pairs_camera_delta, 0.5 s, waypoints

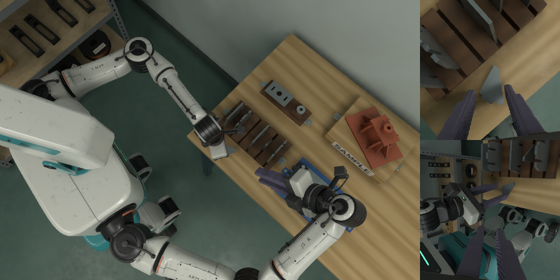R 144 99 902, -57 -20 80, 43 75 49, 19. L 46 24 1155, 20 21 96, 23 94 -26, 49. Base. Camera 1155, 0 -27 -96

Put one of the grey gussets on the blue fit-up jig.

R: position x=+0 y=+0 z=+0 | L: position x=+5 y=+4 z=+22 rotation rx=-0.5 ry=+0.0 rz=+0.0 | base forward=+0 left=+0 turn_left=+0.0
